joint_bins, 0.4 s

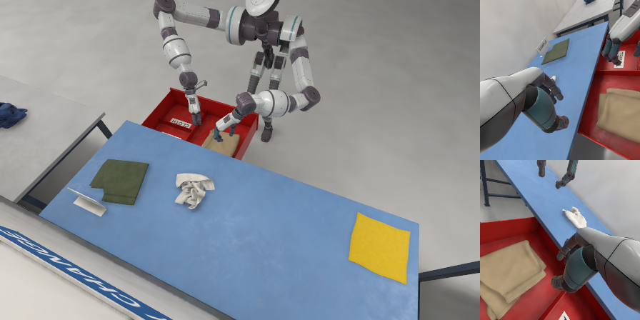R joints -20 135 33 112 75 -24 47, 749 -211 890, 0 0 -100, 89 45 0, 43, tips 22 26 153, 30 90 154, 6 90 154. L joints 105 29 -56 83 71 -75 -2, 882 46 982, 0 0 -100, -68 73 0, 43, tips 22 -26 153, 30 -90 154, 6 -90 154. Torso joints 359. Base. Camera 1621 437 2011, -50 -21 -84, -36 93 -2

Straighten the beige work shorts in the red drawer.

90 132 151 123 66 98 209 94 128 128 128 128 128 128 128 128 128 128 128 128 128 128 128 128 93 128 128 128 128 128 128 128 128 128 128 128 128 128
